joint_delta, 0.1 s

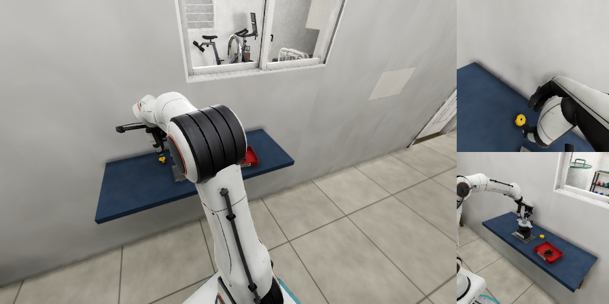R joints 4 17 94 -25 40 12, 727 -58 83, -1 -1 -100, 96 -29 -1, 44, tips 21 34 176, 34 99 178, 9 99 178, -14 57 94, -30 56 85. Torso joints 336. Base. Camera 8 103 613, 60 -48 -64, -63 -78 0

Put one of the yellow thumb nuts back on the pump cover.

R499510520497460531501t500500500r500500500l500500500 B500500500
